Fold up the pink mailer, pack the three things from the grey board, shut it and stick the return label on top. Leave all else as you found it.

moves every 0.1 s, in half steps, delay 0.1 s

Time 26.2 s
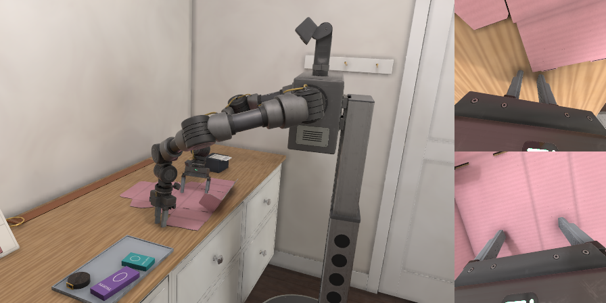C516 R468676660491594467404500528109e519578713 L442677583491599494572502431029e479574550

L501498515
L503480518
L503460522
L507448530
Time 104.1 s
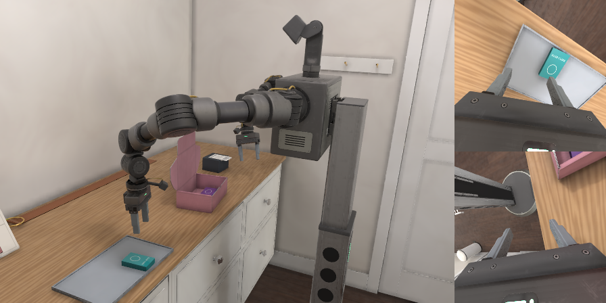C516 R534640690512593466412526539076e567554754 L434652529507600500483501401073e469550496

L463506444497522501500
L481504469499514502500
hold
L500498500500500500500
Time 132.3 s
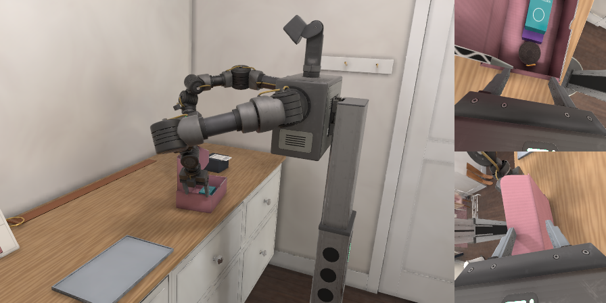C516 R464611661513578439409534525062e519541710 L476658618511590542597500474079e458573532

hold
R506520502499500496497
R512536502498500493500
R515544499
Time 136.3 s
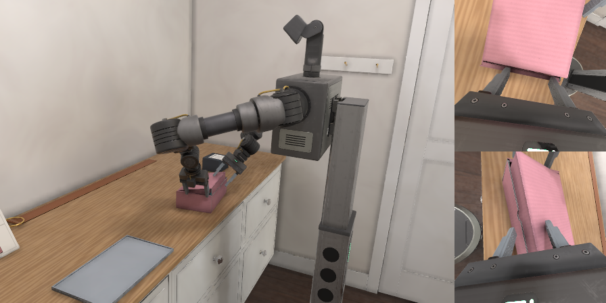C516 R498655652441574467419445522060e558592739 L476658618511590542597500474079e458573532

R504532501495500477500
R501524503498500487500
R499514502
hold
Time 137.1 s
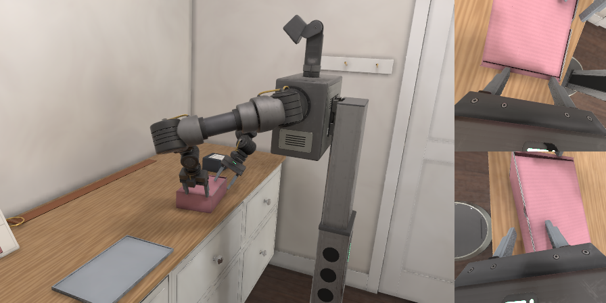C516 R500659652450579466414456524060e552588737 L476658618511590542597500474079e458573532

R535452560513510525500 L499456502497500501460
R542464579512510527500 L486450519492500504460
R543472589512510527500 L476468536484500505460
R536486598513510525500 L463478551477500505500
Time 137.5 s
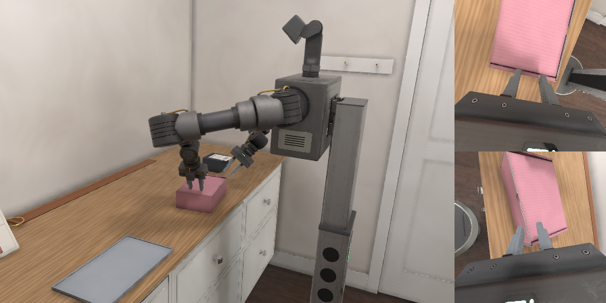C516 R506649662435572476424440525026e568590745 L474652619510591540597500474038e457569534

R525496605515510526500e663532510 L457482556475500507500
R514504605514512528500e636518502 L459484548477500505500
R510508606514512528500 L468488536484500505500
R508510606514510528500 L482492517491500503500
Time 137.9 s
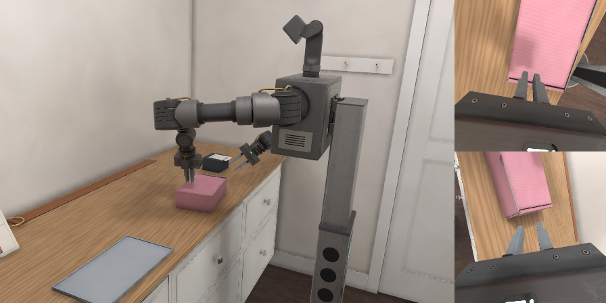C516 R512647682423562487437426524026e600596749 L467648630507597524597500474011e455561555

R511512604516510528500
R511514604514512528500
R511514604514512528500
R509512604515510526500
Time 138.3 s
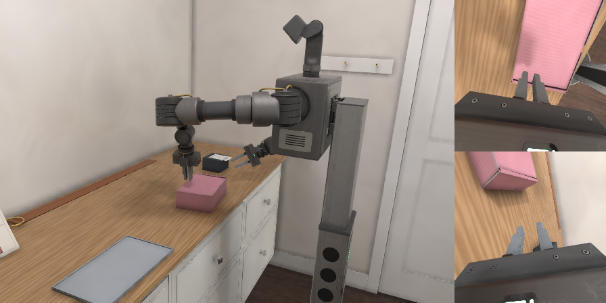C516 R515650705411545499455413520026e615594749 L464646632505598520597500474011e455559560

R509514602515510526500
R509514602513510525500e511502497
R510512600513510525500e506508496
R510510600513510525500e503516490 L500500500
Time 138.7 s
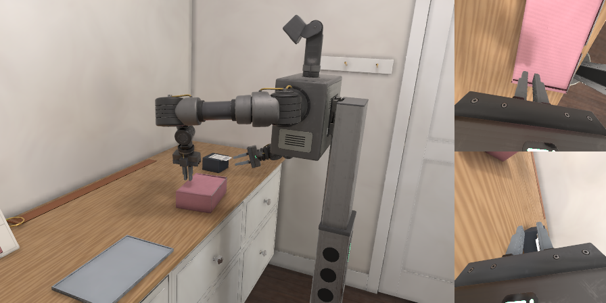C516 R516653726405528509473405513026e620593749 L464647632505598520597500474011e455559560

R510512593514510523500e500524487
R508512578510510520500
R506508561508508515500
R504504533
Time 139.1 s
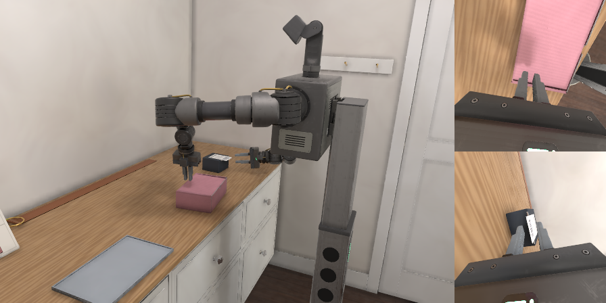C516 R518655744402512516489401506026e620597747 L464647632505598520597500474011e455559560

R501502511501502503500
hold
hold
hold
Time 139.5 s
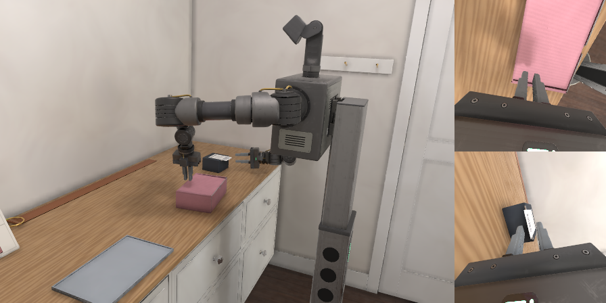C516 R519655747402510518491401505026e620598746 L464647632505598520597500474011e455559560

hold
hold
R503498499
hold
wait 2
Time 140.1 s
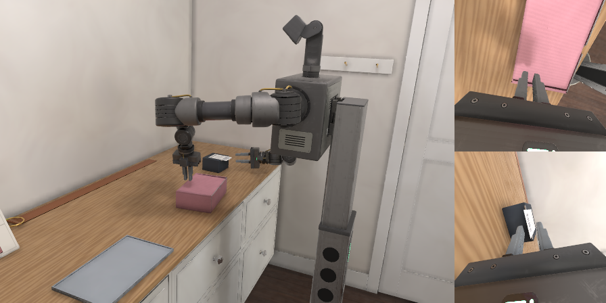C516 R519655747402510518491401505026e620598746 L464647632505598520597500474011e455559560

R486512506
R472520514
R459520523
R454514525
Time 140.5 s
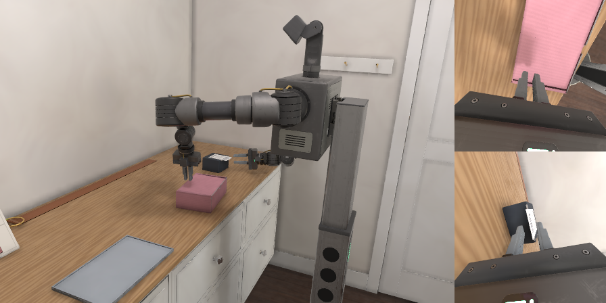C516 R515658749402510518491401505026e618600745 L464647632505598520597500474011e455559560

R459506523
R470502514
R487500508
hold
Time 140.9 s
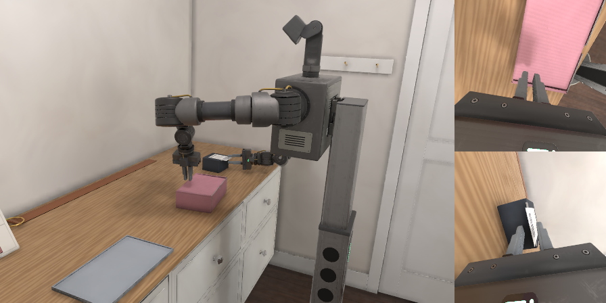C516 R508659753402510518491401505026e613603744 L464647632505598520597500474011e455559560

R500500500
R501500498500500500474
hold
hold
hold
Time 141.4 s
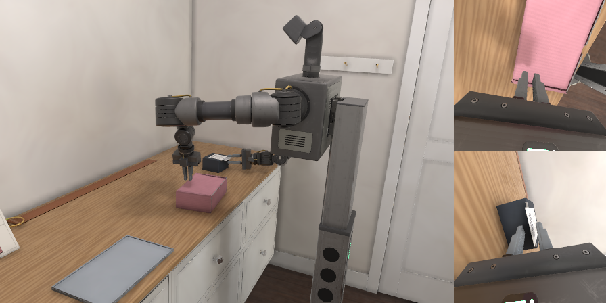C516 R508659753402510518491401505026e613603744 L464647632505598520597500474011e455559560

hold
hold
hold
hold
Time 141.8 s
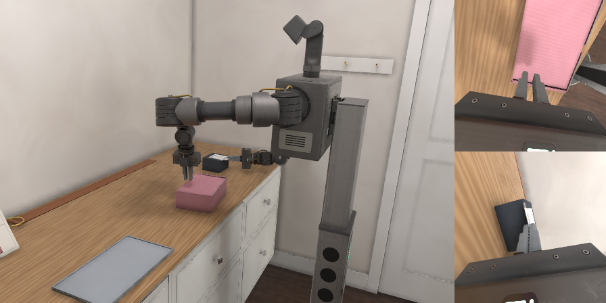C516 R508658753402508518492400504000e613603744 L465647632505598520597500474011e455559560

R503492499
R504470495497498497500
R506442487499496497500
R506426475501494498500
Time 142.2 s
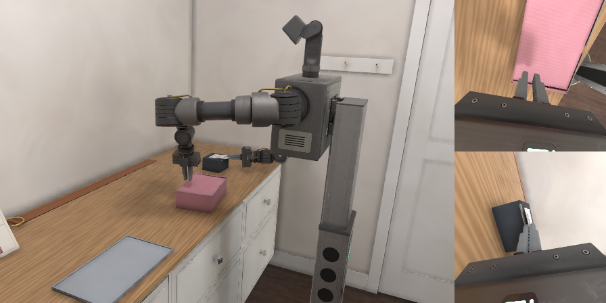C516 R508656753402509517491400505000e614601745 L464647632505598520597500474011e455559560

R498438447500494500500e509462518
R488464420500494500500
R482488406500494500500
R481496403500494500500
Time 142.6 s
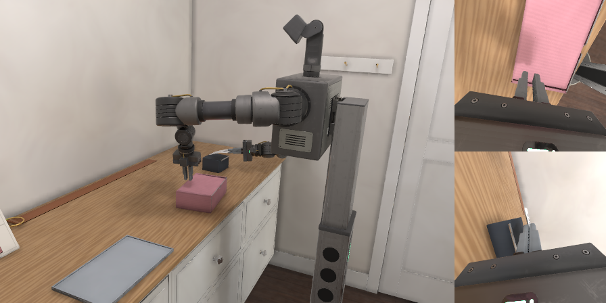C516 R507644740401510513490401504000e616594749 L465646632505598520597500474011e455559560

R482500400499494502500
R482500400499494502500
R481500402500494500500e472542476
R481500402500494500500e470544476
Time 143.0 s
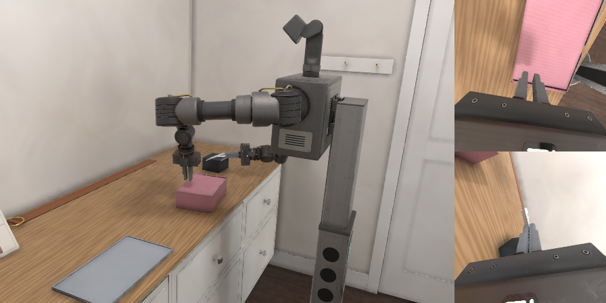C516 R503644720401510509491401504000e613602745 L464647632505598520597500474011e455559560

R482502400500494500500e470548469
R481502402500494500500
R481500402500494500500
R481500402500494500500
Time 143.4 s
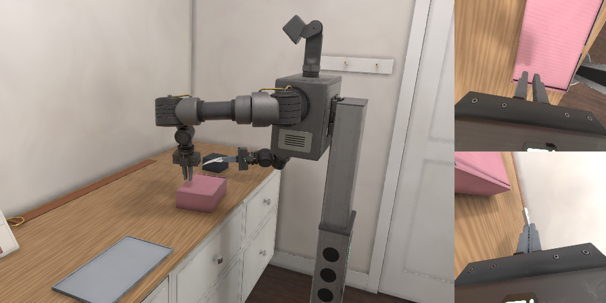C516 R500644702401510506490401504000e607611738 L464647632505598520597500474011e455559560

R481500402500494500500
R481500402500494500500e465550447
R482500400500494500500e462548442
R482500400500494500500e464548436
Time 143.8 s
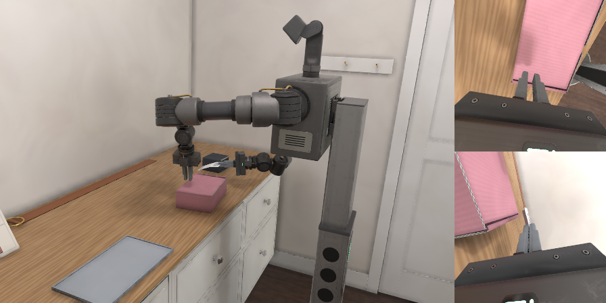C516 R495644680401510501490401503000e601622728 L464647632505598520597500474011e455559560

R482500400500494500500e467546433
R483502402e468542431
R483500408500496500500
R485500417500496500500
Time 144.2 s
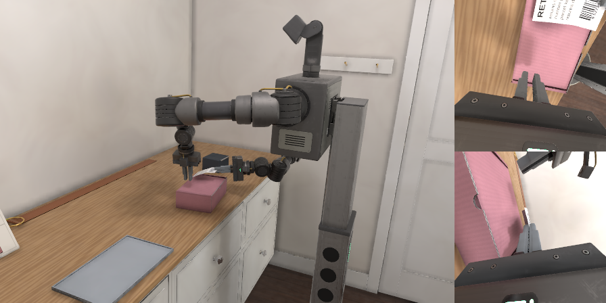C516 R491644659401510498490401503000e593631714 L464647632505598520597500474011e455559560

R487500435500496500500
R492500453500496500500
R497500478
R501500492
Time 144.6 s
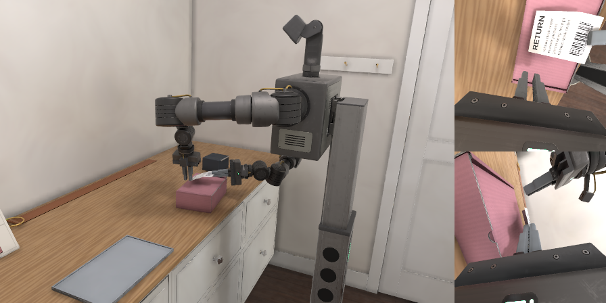C516 R489644647401510496490401503000e589636704 L464647632505598520597500474011e455559560

hold
hold
hold
R493516502 L506504521
R486534504 L513510546
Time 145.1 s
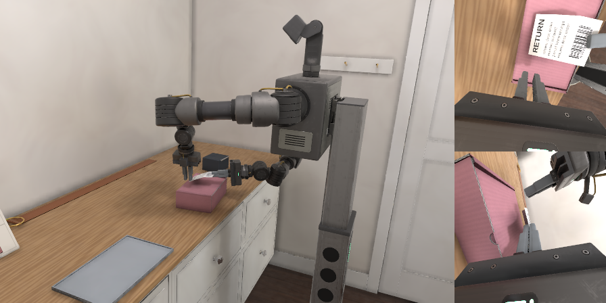C516 R489644647401510495490401503000e589637703 L464647632505598520597500474011e455559560

R490540505500502500500 L520514569500502500500
R501534503 L521518578e520508576
R507528498 L520522569
R507522498 L515526553
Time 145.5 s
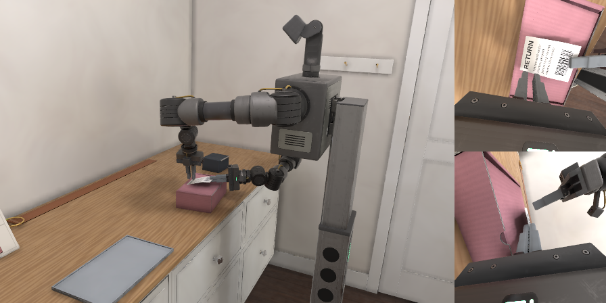C516 R487651648401510496490401503000e589637701 L468649644506598520596500473011e458561573

R503514497 L510528533500500500500
L505526516
L500522506
L499518502
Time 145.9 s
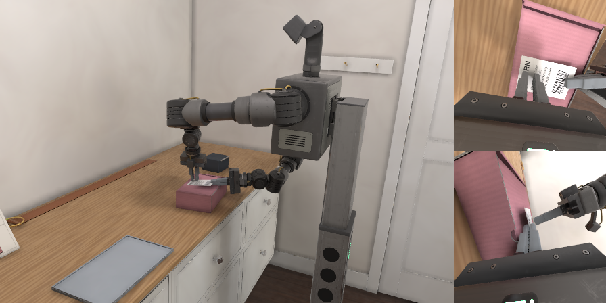C516 R488655647401510496490401503000e590638701 L470655652506598520596500473011e462565581

L502514501
R502498501500500500514 L502512501
R502498501
R502496501 L500512500
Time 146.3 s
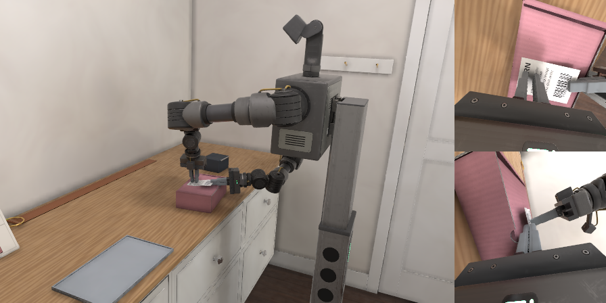C516 R488654647401510496490401503000e590638701 L470657652506598520596500473011e462567582

R502502501
R509500499e501500504
R534500492
R560496484 L500508500500500500517
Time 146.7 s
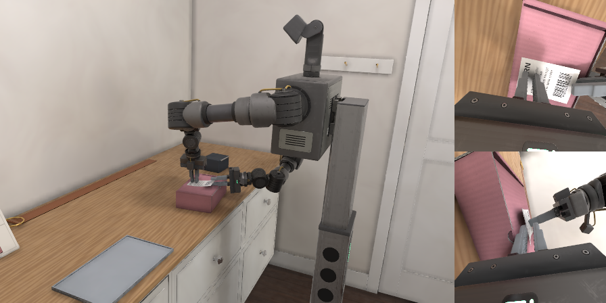C516 R488653647401510496490401503013e590637701 L470657652505598520596500473011e462567582

R583488476 L504496499
R585480477 L511484497
R555484486 L532474491501500498500
R523492493 L554476484
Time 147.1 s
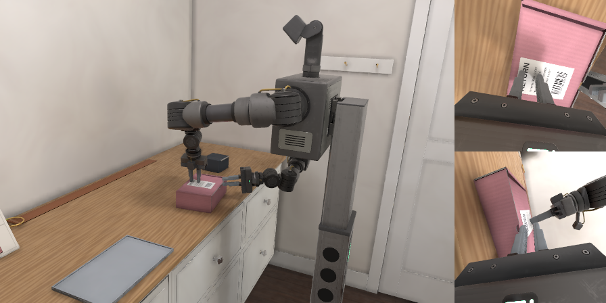C516 R503651643401510496489401503014e600639699 L471656652505598520596501473028e462566582

L562494482
L558512483e502510501
R497500501 L537520489
L516520497
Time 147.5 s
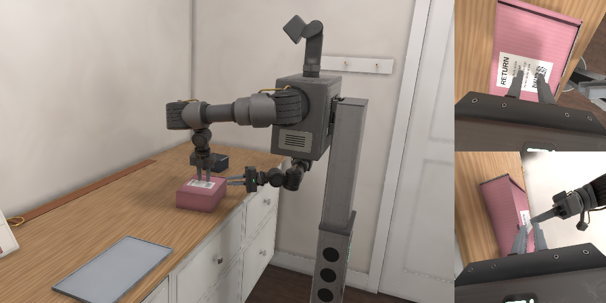C516 R506650642401510496490401503014e602639699 L482654649505598520596500473028e461566580

L504516499
L500514500
L500512500
L500514500
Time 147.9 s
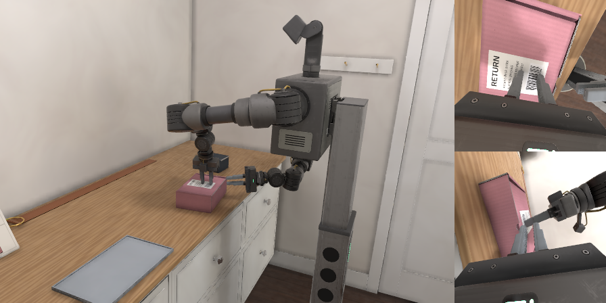C516 R506650642401510496490401503014e602639699 L484657648506598520596500473028e462568580

L500514500
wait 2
L500514500
R499500504500500500540 L500510500499500497540
R507494519500500500540e502492521 L500494500499500497540
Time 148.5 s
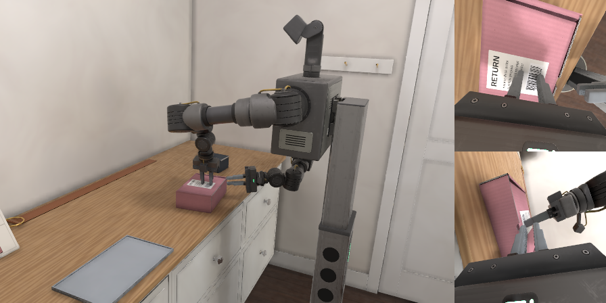C516 R506650642401510496490401503014e602639699 L484657648505598520596501473028e462569580

R513486538500500500540 L499472497499500497540
R522480557500500500540 L494446486500500500533
R529474568500500500528 L491432468
R535472574 L486438445
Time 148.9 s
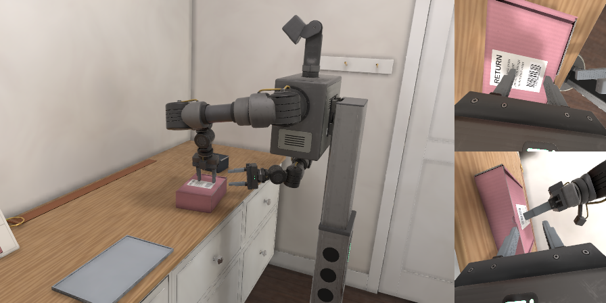C516 R508648647401510496490401503050e604637706 L484654648506598520596500473058e461565579

R532472576e530452577 L481450429
R531472575 L478460419
R529472574 L476466417e481466414
R526478563 L476466417
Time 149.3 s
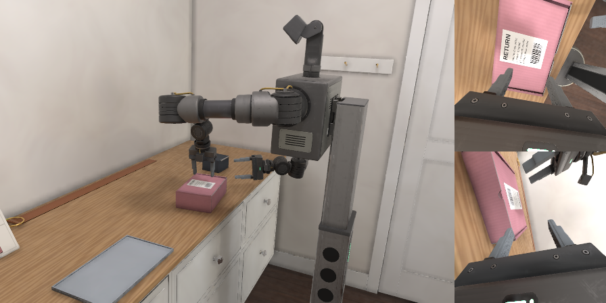C516 R515642663401510496490401503070e611627721 L481642636505598520596501473070e456558566

R520482548 L479466415
R512490527 L479466415
L478468419
L480474433
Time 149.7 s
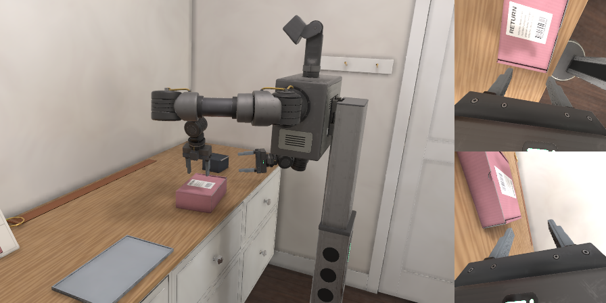C516 R520638675401510496490401503070e616619730 L476634617505598520596501473070e454552547

L485480449
L492488472
R501500503
hold
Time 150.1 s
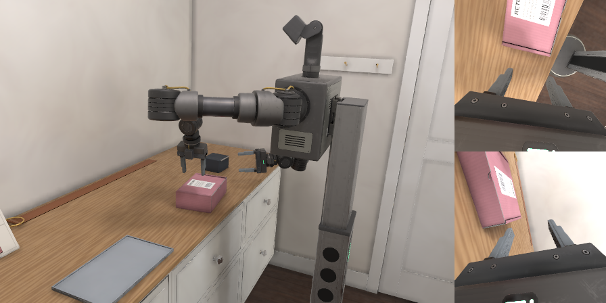C516 R520638674401510496490401502070e616619730 L472630606505598520596500473070e455549535

hold
hold
hold
hold
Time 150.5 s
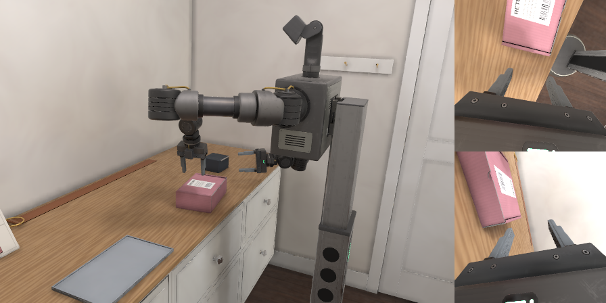C516 R520638675401510496490401503070e616619730 L472630606505598520596500473070e455549535

hold
hold
hold
hold
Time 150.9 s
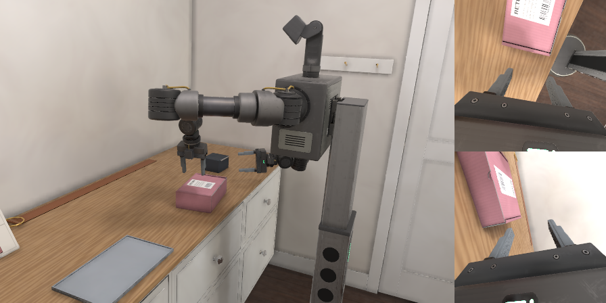C516 R520638675401510496490401503070e616619730 L472630606505598520596500473070e455549535

hold
hold
hold
hold
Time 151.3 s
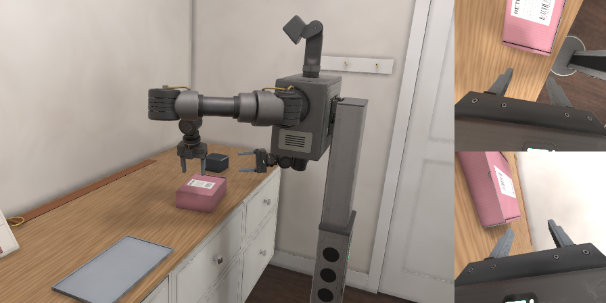C516 R520638675401510496490401503070e616619730 L472630606505598520596500473070e455549535

hold
hold
hold
hold
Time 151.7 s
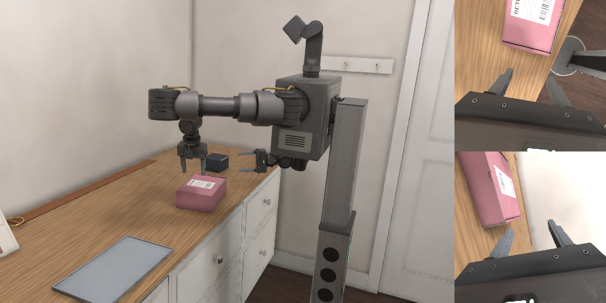C516 R520638675401510496490401503070e616619730 L472630606505598520596500473070e455549535

done
